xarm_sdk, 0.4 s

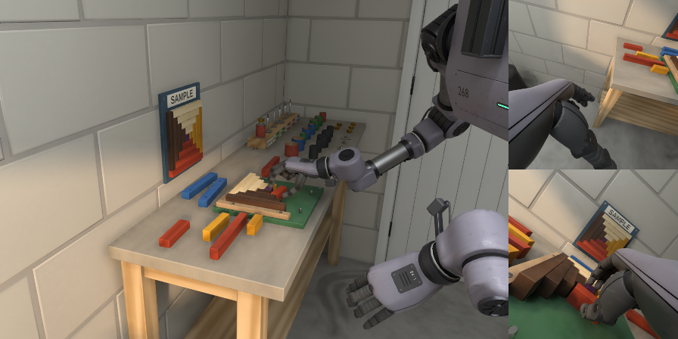R 360 -460 889, 51 -22 -83, 76 -33 56, 34, tips 15 22 124, 23 70 125, 5 71 125, -11 40 66, -27 37 59. L 236 68 930, -19 -63 -75, -96 -5 28, 96, tips 15 12 123, 26 -105 124, 5 -106 125, -16 -106 122, -40 -102 103. Base. Camera 516 674 1387, -7 -93 -36, -100 6 2
right.set_servo_cartesian([360.4, -460.2, 889.5, 146.0, -0.1, 66.4])
right.set_gripper_position(297)
right.move_thumb(15.2, 22.2, 124.2)
right.move_index(22.6, 70.3, 125.5)
right.move_middle(5.0, 71.1, 125.1)
right.move_ring(-11.3, 40.1, 65.7)
right.move_little(-27.0, 37.5, 59.1)
left.set_servo_cartesian([236.4, 68.1, 929.6, 159.2, -36.6, -74.0])
left.set_gripper_position(850)
left.move_thumb(15.0, 12.0, 123.1)
left.move_index(25.9, -105.4, 124.4)
left.move_middle(5.0, -106.2, 125.3)
left.move_ring(-16.1, -106.3, 121.7)
left.move_little(-39.7, -102.0, 103.2)
base.move(0.0, 0.0, 0.0)

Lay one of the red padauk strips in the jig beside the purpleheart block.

right.set_servo_cartesian([372.8, -465.3, 888.9, 145.9, 0.0, 66.4])
right.set_gripper_position(289)
right.move_thumb(15.1, 22.7, 124.2)
right.move_index(22.6, 70.2, 125.5)
right.move_middle(5.0, 71.2, 125.1)
right.move_ring(-11.5, 40.1, 65.9)
right.move_little(-27.2, 37.6, 59.0)
left.set_servo_cartesian([236.4, 68.2, 929.6, 159.2, -36.6, -74.0])
base.move(0.0, -0.1, 0.0)
